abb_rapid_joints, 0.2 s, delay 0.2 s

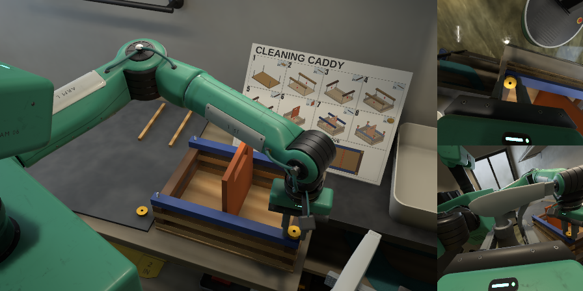R joints 72 106 -77 127 2 76 -87, 310 -321 313, -12 99 -1, 98 12 -17, 51. L joints 99 -5 -97 84 -80 83 112, 495 -175 131, -2 1 -100, -41 91 1, 25. Torso joints 566. Base. Camera 25 -390 818, 56 49 -67, 65 -76 -2
T_ROB_R: MoveAbsJ [71.9,106.3,-77.2,127.1,2.4,75.5,-87.3], vmax, fine, tool0;
T_ROB_R: g_MoveTo 50.9;
T_ROB_L: MoveAbsJ [98.6,-5.3,-97.3,83.7,-79.7,83.2,112.2], vmax, fine, tool0;
T_ROB_L: g_MoveTo 25.1;
Set_torso [566.3];
Set_base [0.0,0.0,0.0];

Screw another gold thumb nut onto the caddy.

T_ROB_R: MoveAbsJ [71.9,106.4,-77.1,127.2,2.4,75.5,-87.1], vmax, fine, tool0;
T_ROB_R: g_MoveTo 46.1;
T_ROB_L: MoveAbsJ [98.4,-5.3,-97.5,83.9,-79.9,83.1,112.3], vmax, fine, tool0;
T_ROB_L: g_MoveTo 0.0;
